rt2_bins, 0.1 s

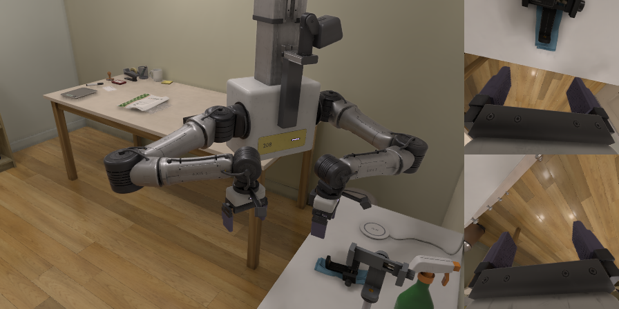R 369 -303 238, 0 0 -100, 7 -100 0, 94. L 443 -82 205, 0 0 -100, 57 -82 0, 94. Base. Camera 1048 -685 840, -79 40 -46, 44 90 2

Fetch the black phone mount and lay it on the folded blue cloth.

1 128 128 128 128 128 128 0 128 128 128 128 128 128 0 128 128 128
